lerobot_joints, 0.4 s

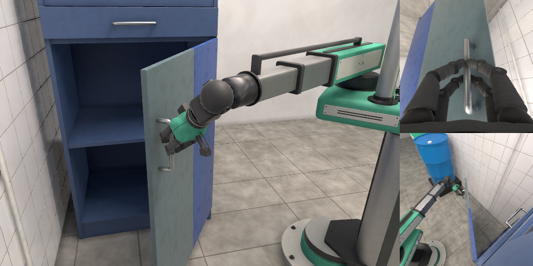R joints -74 151 151 -44 -92 3, 427 695 784, 66 -23 -72, 33 94 0, 0, tips 18 -8 146, 18 8 146, -18 7 147, -18 -6 147. Torso joints 631. Camera -34 1326 1156, 47 -79 -40, -86 -51 1
{"j1.pos": -74.0, "j2.pos": 150.8, "j3.pos": 150.8, "j4.pos": -44.0, "j5.pos": -92.2, "j6.pos": 2.6, "grip.pos": 0, "thumb_x.pos": 18.5, "thumb_y.pos": -8.3, "thumb_z.pos": 145.9, "index_x.pos": 18.4, "index_y.pos": 7.9, "index_z.pos": 145.5, "middle_x.pos": -18.4, "middle_y.pos": 6.8, "middle_z.pos": 147.4, "ring_x.pos": -18.4, "ring_y.pos": -5.6, "ring_z.pos": 147.0, "t1.pos": 630.6}

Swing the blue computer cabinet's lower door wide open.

{"j1.pos": -79.9, "j2.pos": 122.2, "j3.pos": 122.2, "j4.pos": -43.5, "j5.pos": -96.2, "j6.pos": 6.2, "grip.pos": 0, "thumb_x.pos": 18.5, "thumb_y.pos": -1.2, "thumb_z.pos": 142.7, "index_x.pos": 18.4, "index_y.pos": -2.2, "index_z.pos": 141.0, "middle_x.pos": -18.4, "middle_y.pos": -3.9, "middle_z.pos": 141.1, "ring_x.pos": -18.4, "ring_y.pos": 4.6, "ring_z.pos": 140.4, "t1.pos": 630.6}
